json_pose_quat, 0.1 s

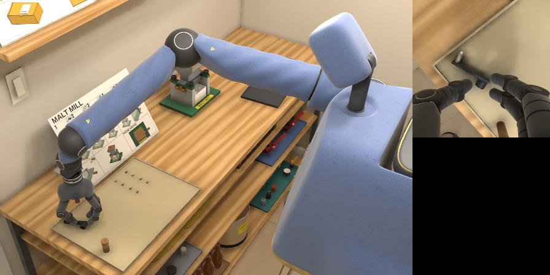R 788 292 51, 0 0 -100, -65 -76 0, 31, tips 0 -27 176, 15 26 178, -15 26 178. Base. Camera -147 1031 1297, 41 -67 -63, -85 -53 1
{"arm": {"position": [0.788, 0.292, 0.051], "rotation": [0.002, -0.939, 0.344, -0.001], "gripper": 0.031, "thumb": [0.000, -0.027, 0.176], "index": [0.015, 0.026, 0.178], "middle": [-0.015, 0.026, 0.178]}, "base": [0.000, 0.000, 0.000]}

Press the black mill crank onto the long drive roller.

{"arm": {"position": [0.788, 0.292, 0.035], "rotation": [0.003, -0.940, 0.342, -0.001], "thumb": [0.000, -0.028, 0.176]}}
